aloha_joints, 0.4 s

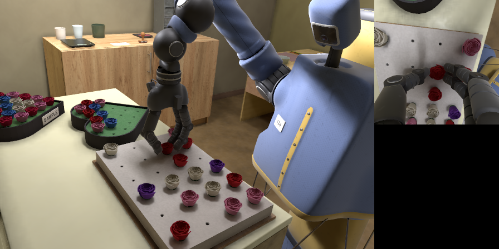R joints 139 16 -111 116 -62 40 -10, 580 56 849, -1 0 -100, -93 -36 1, 30, tips 0 -26 177, 15 26 178, -15 26 178. Torso joints 305. Base. Camera 750 730 1256, -28 -85 -44, -96 28 8
[2.428, 0.271, -1.944, 2.020, -1.088, 0.699, -0.177, 0.19, 0.000, -0.026, 0.177, 0.015, 0.026, 0.178, -0.015, 0.026, 0.178, 0.305, 0.000, 0.000, 0.000]

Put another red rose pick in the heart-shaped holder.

[2.432, 0.272, -1.942, 2.019, -1.091, 0.704, -0.178, 0.09, 0.000, -0.021, 0.175, 0.015, 0.022, 0.177, -0.015, 0.023, 0.178, 0.305, 0.000, 0.000, 0.000]
